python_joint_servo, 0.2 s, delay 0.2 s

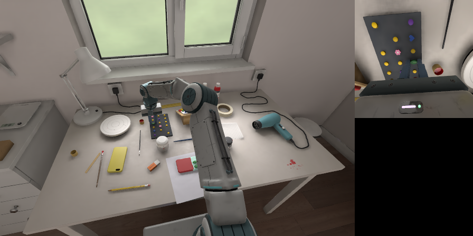R joints 7 61 40 67 -38 65 32, 695 143 773, 0 0 -100, -2 100 0, 19. Torso joints 404. Base. Head -11 42. Camera 5 134 1421, 72 -14 -67, -20 -98 0
arm.servo_j([0.123, 1.056, 0.690, 1.161, -0.655, 1.137, 0.552])
arm.gripper.move(0.019)
torso.move(0.404)
base.move(0.000, 0.000, 0.000)
head.move(-0.197, 0.740)

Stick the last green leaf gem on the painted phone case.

arm.servo_j([0.130, 1.040, 0.693, 1.175, -0.650, 1.139, 0.552])
arm.gripper.move(0.010)
